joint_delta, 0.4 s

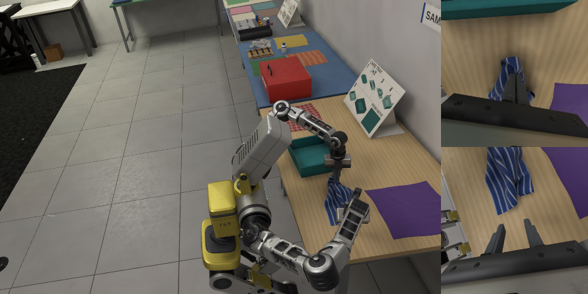R joints 127 54 -117 113 -54 60 -29, 411 -134 893, 9 49 -87, 98 -21 -2, 39. L joints 127 31 -125 95 -55 73 126, 458 143 862, -2 -8 -100, 98 -22 0, 1. Torso joints 228. Base. Camera 12 -1025 2006, -4 80 -59, 99 -7 -15

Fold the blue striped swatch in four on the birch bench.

R415545525495568390392500 L500500500500500500500499 B500500500
